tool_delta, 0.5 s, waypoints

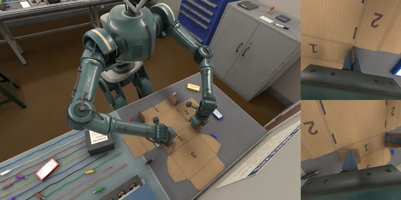R 158 768 324, 33 92 23, 75 -40 52, 0. L 325 792 430, 1 100 -1, 82 0 57, 2. Base. Camera 813, 7 79 60, 100 -9 0

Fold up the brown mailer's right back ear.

R499501513503500500501 L500500504500500500522 B500500500
